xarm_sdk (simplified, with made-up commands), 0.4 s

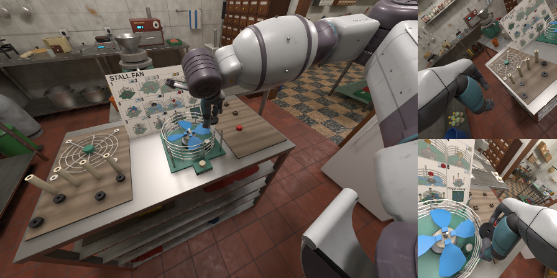R 598 -304 151, -1 -1 -100, 53 -85 0, 27, tips 24 26 134, 25 90 135, 9 56 79. L 620 438 284, 1 -1 -100, -93 38 -1, 18, tips 21 -31 153, 23 -84 155, 9 -54 93. Base. Head -33 45. Camera 226 -45 496, 60 -39 -70, -54 -84 0
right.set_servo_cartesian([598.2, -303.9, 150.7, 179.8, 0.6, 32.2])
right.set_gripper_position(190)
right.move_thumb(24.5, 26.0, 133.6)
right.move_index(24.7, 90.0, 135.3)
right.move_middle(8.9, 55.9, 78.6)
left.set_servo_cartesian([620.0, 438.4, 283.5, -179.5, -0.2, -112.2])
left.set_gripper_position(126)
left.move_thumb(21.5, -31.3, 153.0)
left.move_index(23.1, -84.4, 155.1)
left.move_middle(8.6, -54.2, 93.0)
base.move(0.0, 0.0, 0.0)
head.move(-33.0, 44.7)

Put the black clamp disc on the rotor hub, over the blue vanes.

right.set_servo_cartesian([648.0, -239.6, 129.4, 179.9, 0.2, 35.1])
right.set_gripper_position(83)
right.move_thumb(25.0, 34.9, 131.6)
right.move_index(25.7, 81.1, 133.0)
right.move_middle(8.9, 56.0, 78.5)
left.set_servo_cartesian([619.8, 438.7, 283.5, -179.4, -0.3, -112.2])
left.set_gripper_position(128)
left.move_thumb(21.6, -30.9, 153.1)
left.move_index(23.0, -84.7, 155.2)
left.move_middle(8.6, -54.2, 93.1)
